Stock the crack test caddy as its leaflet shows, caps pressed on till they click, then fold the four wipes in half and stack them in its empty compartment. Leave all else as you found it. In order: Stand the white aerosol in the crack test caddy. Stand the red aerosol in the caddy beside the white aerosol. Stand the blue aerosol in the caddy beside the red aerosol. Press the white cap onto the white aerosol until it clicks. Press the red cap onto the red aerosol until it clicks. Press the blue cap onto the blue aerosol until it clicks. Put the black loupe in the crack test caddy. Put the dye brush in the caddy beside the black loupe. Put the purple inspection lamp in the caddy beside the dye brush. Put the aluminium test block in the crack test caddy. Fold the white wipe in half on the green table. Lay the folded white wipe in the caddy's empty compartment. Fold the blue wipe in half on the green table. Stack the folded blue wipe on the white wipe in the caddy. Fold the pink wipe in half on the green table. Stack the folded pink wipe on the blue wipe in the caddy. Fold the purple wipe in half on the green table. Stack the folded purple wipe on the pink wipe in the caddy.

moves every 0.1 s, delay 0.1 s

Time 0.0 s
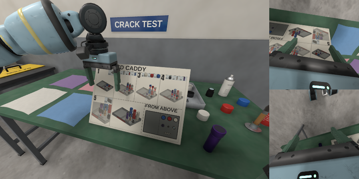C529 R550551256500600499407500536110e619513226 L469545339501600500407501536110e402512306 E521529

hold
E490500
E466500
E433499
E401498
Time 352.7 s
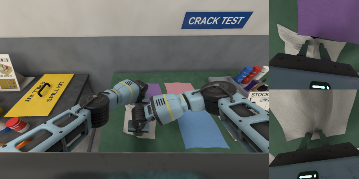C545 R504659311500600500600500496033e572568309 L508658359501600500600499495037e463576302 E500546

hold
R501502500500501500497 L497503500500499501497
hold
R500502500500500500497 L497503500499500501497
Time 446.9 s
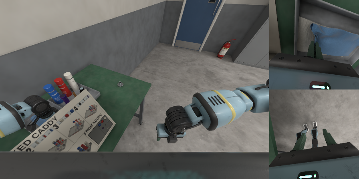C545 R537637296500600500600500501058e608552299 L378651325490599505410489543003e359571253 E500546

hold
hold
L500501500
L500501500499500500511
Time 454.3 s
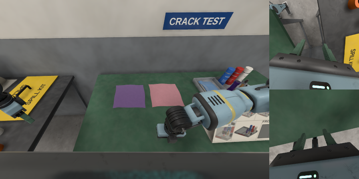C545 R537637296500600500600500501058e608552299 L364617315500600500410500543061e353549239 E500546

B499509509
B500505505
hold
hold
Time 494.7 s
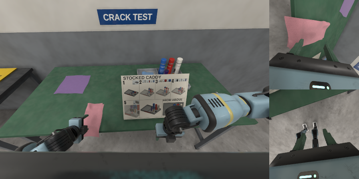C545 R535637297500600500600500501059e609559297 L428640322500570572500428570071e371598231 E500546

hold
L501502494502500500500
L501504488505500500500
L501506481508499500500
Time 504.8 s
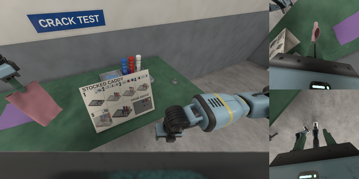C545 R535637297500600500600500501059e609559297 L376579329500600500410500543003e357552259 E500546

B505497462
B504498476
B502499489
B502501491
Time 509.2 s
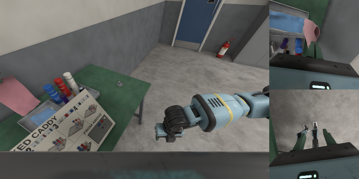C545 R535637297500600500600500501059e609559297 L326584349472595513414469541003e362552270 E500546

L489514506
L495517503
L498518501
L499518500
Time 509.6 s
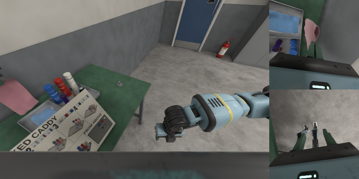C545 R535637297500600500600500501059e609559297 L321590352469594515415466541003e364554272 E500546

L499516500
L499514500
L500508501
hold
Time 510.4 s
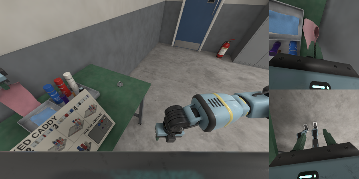C545 R535637297500600500600500501059e609559297 L320598352469594515415466541003e364557272 E500546

L505504497
L511509494500500499500e493501489
L517513492
L521516490499500498500
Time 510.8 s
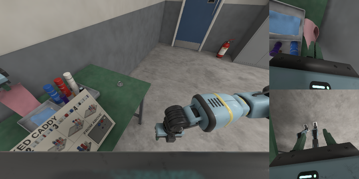C545 R535637297500600500600500501059e609559297 L323600351470594515415466541003e363557269 E500546

L523518489
L522518489499500498500
L522518489499500498500
L523518490499500498500
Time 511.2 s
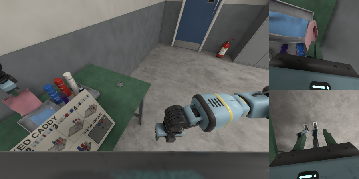C545 R535637297500600500600500501059e609559297 L332608346472595514414468541003e360559262 E500546

L523518489499500497500
L523518489499500497500
L522518489499500497500
L522519490498500497500
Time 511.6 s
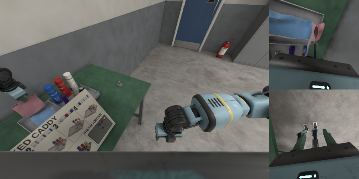C545 R535637297500600500600500501059e609559297 L342615341475596512413472541003e358561257 E500546

L522519490498500496500
L523519490498500496500
L522519489499500497500
L522519489499500497500
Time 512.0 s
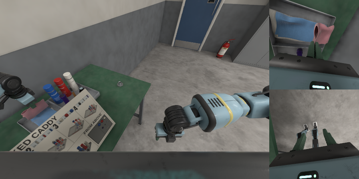C545 R535637297500600500600500501059e609559297 L352624337480597510412478542003e357562255 E500546

L521518490499500497500
L519517491498500497500
L517515492
L516515493499500498500
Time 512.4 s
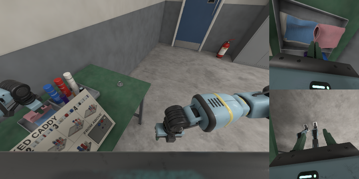C545 R535637297500600500600500501059e609559297 L361632333484598508411482542003e357564253 E500546

L515515493499500498500
L514515493499500498500
L514515493499500498500
L515515494
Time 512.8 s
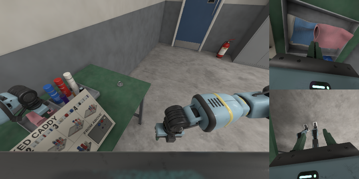C545 R535637297500600500600500501059e609559297 L367638329486599506411485542003e358566253 E500546

L515515493500500498500
L514515493
L514515493499500498500
L515515493
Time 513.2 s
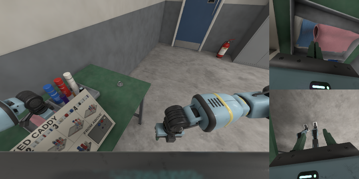C545 R535637297500600500600500501059e609559297 L374645326489599506410487542003e358568252 E500546

L513513494499500498500
L510510495e501501502
L506505498
hold
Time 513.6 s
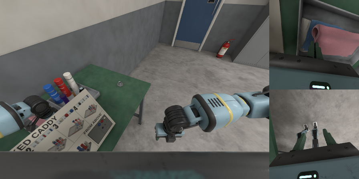C545 R535637297500600500600500501059e609559297 L379650324491599505410490542003e359570253 E500546

hold
hold
L501501499500500500511
L502501499500500500527
L503500498
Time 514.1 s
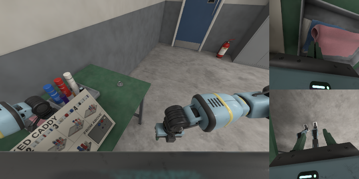C545 R535637297500600500600500501059e609559297 L380651324491599505410490542005e359570253 E500546

L503498499500500500513
L502494499
L502489499
L502485499
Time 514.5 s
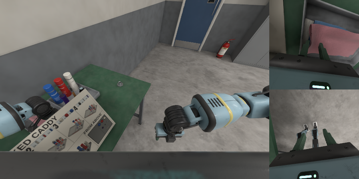C545 R535637297500600500600500501059e609559297 L381650323491599505410490542032e359570253 E500546

L501482499499500499506
L500478500498500496500
L498474500497500493506
L491472496497500494500
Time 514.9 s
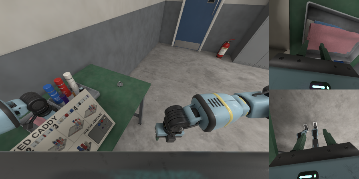C545 R535637297500600500600500501059e609559297 L382642323493600503410493543038e357566252 E500546

L483470493498500496507
L476470490
L473471489499500499506
L473473488
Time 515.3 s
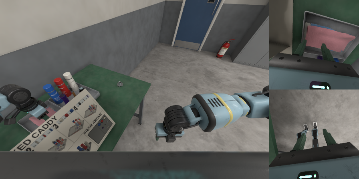C545 R535637297500600500600500501059e609559297 L375629320500600501410499543051e355558247 E500546

L475474489500500500503
L481480492
L488488495
L494495498
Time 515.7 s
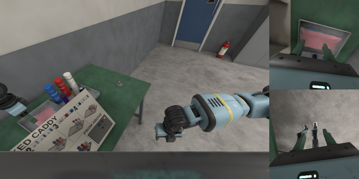C545 R535637297500600500600500501059e609559297 L365618316500600500410500543060e353550240 E500546

hold
hold
L500500500
hold
B497503504
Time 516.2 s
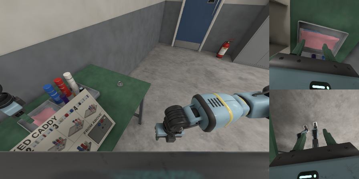C545 R535637297500600500600500501059e609559297 L363617315500600500410500543060e352549239 E500546

B491507510
B485512517
B479517524
B473522531
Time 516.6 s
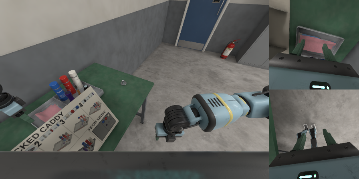C545 R535637297500600500600500501059e610559297 L363617315500600500410500543060e353549241 E500546

L499500499 B468526536
B464528541
B461531545
B458533548
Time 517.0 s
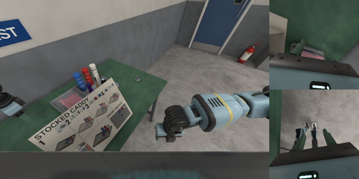C545 R535637297500600500600500501059e612559297 L363617315500600500410500543060e354549244 E500546

B457534549
B456534550
B456534550
B457533549
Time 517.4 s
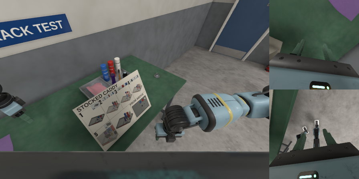C545 R536637297500600500600500501059e613559297 L363617315500600500410500543060e355549244 E500546

B459532547
B461530544
B465527540
B470524534
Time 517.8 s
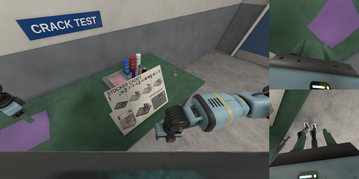C545 R536637297500600500600500501059e612559297 L363617315500600500410500543060e355549244 E500546

B476520528
B482515522
B487511516
B493506508
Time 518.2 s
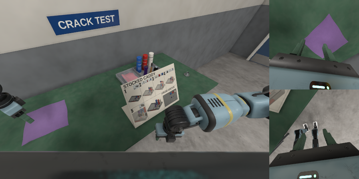C545 R536637297500600500600500501059e611559297 L363617315500600500410500543060e353549241 E500546

B498503503
B500503503
B499506506
B498511510
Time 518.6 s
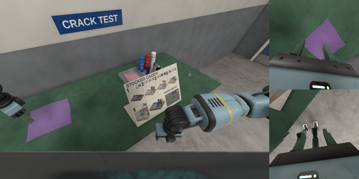C545 R535637297500600500600500501059e609559296 L363617315500600500410500543060e352549239 E500546

B497515513
B497519516
B496522519
B496525523
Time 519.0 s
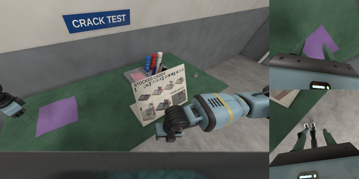C545 R535637297500600500600500501059e609559297 L363617315500600500410500543060e352549240 E500546

B495528525
B495530527
B494532529
B494534531
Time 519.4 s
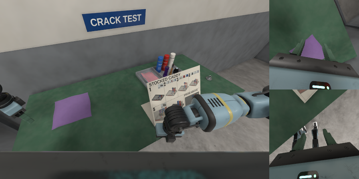C545 R535637297500600500600500501059e612559296 L363617315500600500410500543060e354549241 E500546

B494536532
B493537533
B493538534
B493538535
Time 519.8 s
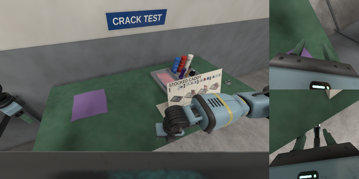C545 R535637297500600500600500501059e612559296 L363617315500600500410500543060e355549241 E500546

B493538535
B493538535
B493538534
B493536533
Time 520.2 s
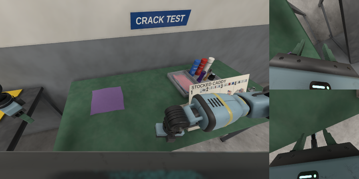C545 R535637297500600500600500501059e612559296 L363617315500600500410500543060e355549241 E500546

B494535532
B494533530
B494531528
B495529526
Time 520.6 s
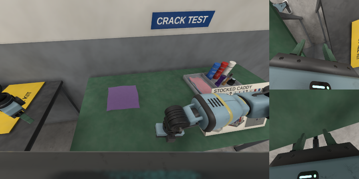C545 R536637297500600500600500501059e612559296 L363617315500600500410500543060e354549241 E500546

B496526524
B496523521
B497520518
B497517515
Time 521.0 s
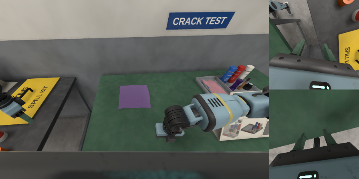C545 R536637297500600500600500501059e611559296 L363617315500600500410500543060e354549240 E500546

B498514512
B498510509
B499506505
hold
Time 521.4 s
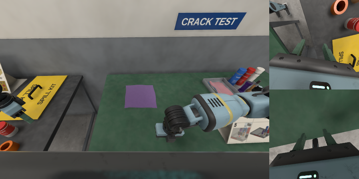C545 R536637297500600500600500501059e610559297 L363617315500600500410500543060e353549240 E500546

hold
hold
hold
hold
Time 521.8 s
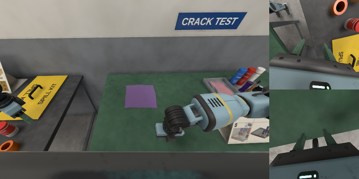C545 R535637297500600500600500501059e609559297 L363617315500600500410500543060e352549239 E500546

R499500502 L503501501500503500500
R498501505500500500503 L507502502500506500500
R497502508 L512503503500510500500
R496502510 L515503503500514500503
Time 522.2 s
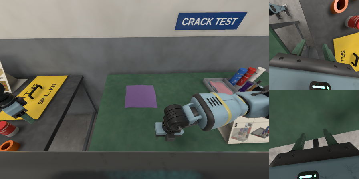C545 R535637298500600500600500501062e609559297 L365618316500600500413500548060e352550240 E500546

R494502513 L518504504500517500500
R493502515500500500503 L520505505500519500504
R492503518 L521506505500520500500
R491503520 L522505505499519500503
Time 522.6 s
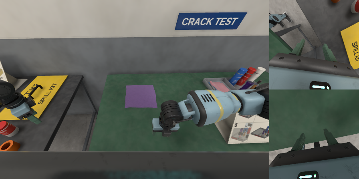C545 R532638304500600500600500501065e606560299 L373619317500600501428500570064e353553243 E500546

R492503520 L521505505499519500500
R492504520500500500504 L521505505500519499500
R492504520 L521506505500519499500
R491503520e488499507 L521505505500519500503
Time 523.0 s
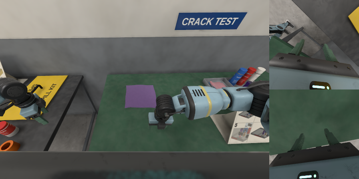C545 R529640313500600500600500501069e602560302 L382622319500600500451500587065e354557247 E500546

R491503520e487498507 L521505505500520500500
R491503520500500500504 L521505505500519500500
R492503521 L521505505500519500500
R492504520 L521505505500519500503
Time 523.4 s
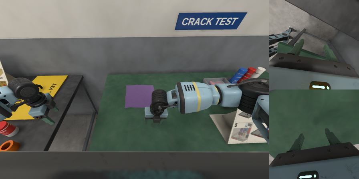C545 R525641322500600500600500501073e596560305 L392624322500600500479500598068e357562252 E500546

R492504520 L521505504500519500500
R492503520500500500503 L521505505500519500500
R491503520 L521505505500519500500
R491504520 L521505505500519500503
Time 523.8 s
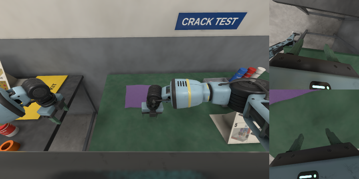C545 R521643331500600499600500501076e590562307 L401626324500600500508500600071e359567257 E500546

R491504520 L521505505499519500500
R492503520501499500504 L521505505499520500500
R492503520 L520505505500519500500
R492503520500500500500 L520505505500519499500
